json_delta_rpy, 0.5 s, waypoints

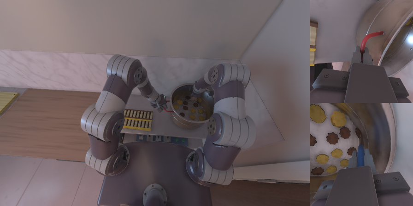R 559 -247 948, 40 -10 -91, 90 -16 42, 18. L 423 -30 947, 11 -49 -87, 18 -85 50, 9. Base. Camera 13 6 1614, 55 5 -84, 9 -100 0

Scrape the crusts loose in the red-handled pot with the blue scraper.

{"right": {"position": {"x": -11.7, "y": -1.3, "z": 0.5}, "rotation": {"roll": -0.1, "pitch": -0.2, "yaw": -3.2}, "grip": 0.00}, "left": {"position": {"x": -0.7, "y": -0.1, "z": 0.1}, "rotation": {"roll": -0.1, "pitch": 0.0, "yaw": -1.0}, "grip": 0.00}, "base": {"forward": -0.1, "left": -0.1, "turn_left": 0.0}}
